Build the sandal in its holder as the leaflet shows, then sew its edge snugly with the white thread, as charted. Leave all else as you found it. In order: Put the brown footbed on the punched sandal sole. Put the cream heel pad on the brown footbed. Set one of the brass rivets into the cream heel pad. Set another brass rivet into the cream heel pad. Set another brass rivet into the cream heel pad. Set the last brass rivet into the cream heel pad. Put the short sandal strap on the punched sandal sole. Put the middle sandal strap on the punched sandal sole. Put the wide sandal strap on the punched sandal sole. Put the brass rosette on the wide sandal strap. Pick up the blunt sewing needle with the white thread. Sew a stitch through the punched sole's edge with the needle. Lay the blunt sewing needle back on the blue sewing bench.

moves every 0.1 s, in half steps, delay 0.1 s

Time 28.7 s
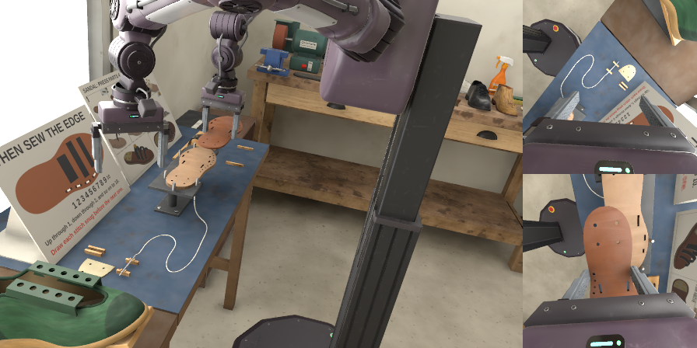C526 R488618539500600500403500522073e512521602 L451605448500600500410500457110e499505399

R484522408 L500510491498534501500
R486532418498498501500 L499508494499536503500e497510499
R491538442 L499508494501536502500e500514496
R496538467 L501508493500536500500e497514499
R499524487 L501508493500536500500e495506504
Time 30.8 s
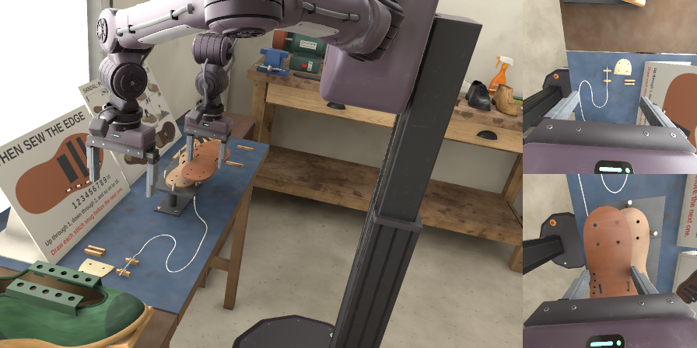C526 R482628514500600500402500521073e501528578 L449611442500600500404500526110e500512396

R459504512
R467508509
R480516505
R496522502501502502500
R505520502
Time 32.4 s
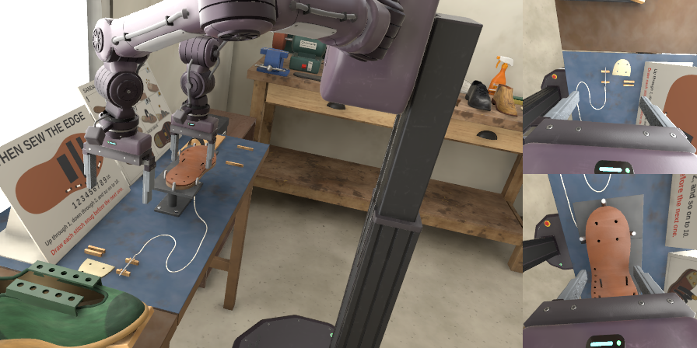C526 R473629518500600500402500522084e501528579 L447617442500600500403500526110e497514399

R507472596 L474576510
R508486607500500500487 L476576509
R508496609 L479574507
R508502607502498499467 L482572504
R508506607 L488560503
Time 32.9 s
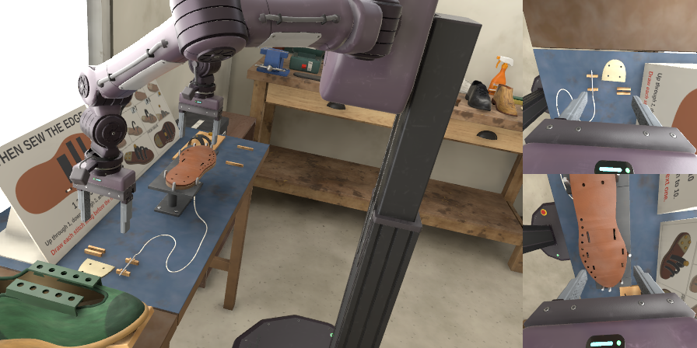C526 R474623543500600500402500522084e510522600 L439638444500600500403500526080e489524409

R506510608500500500460 L495544503
R508512607500500500468 L498522501
R508514607500500500476
R508516607e542494538
R508520607
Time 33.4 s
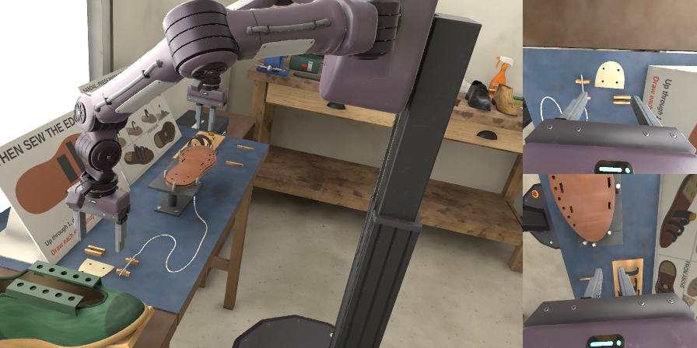C526 R475626572500600500402500521024e524521616 L437649445500600500404500526080e486531414

R505522606
R504524604
R506526603
R507530600
R507536596500498500500
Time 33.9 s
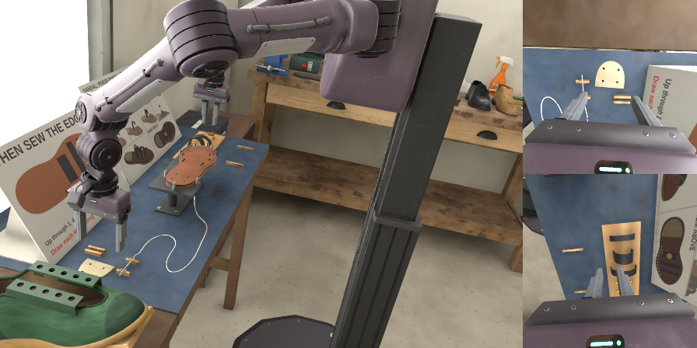C526 R476633602500600500402500521024e535521624 L437649445499600500404499526080e486530414

R504540589
R504542566
R504536542
R503520521
R503506505
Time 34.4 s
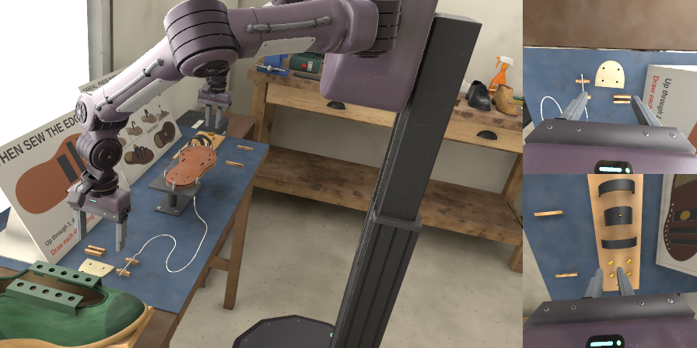C526 R478644623500600499402500520024e536527625 L437649445499600500403499526080e486530414

hold
hold
hold
hold
R501498497
L504498498
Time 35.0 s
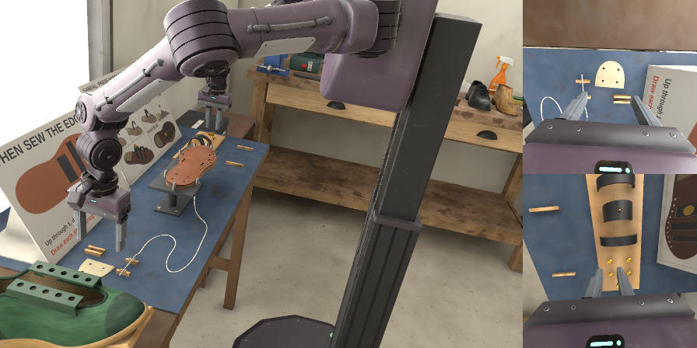C526 R478645623500600500402500520024e536527624 L437649445499600500403499526080e486530414

hold
R503498497
hold
hold
L503518501500500500496
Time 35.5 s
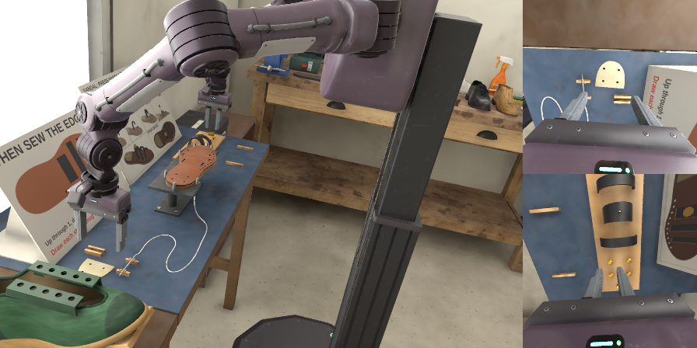C526 R477645623500600500402500520024e536527624 L437649445499600500403499526080e487530414

L504536500500500500494
R502498499 L504536498
L502528499500502500500
L502522499
L504520498500500500500
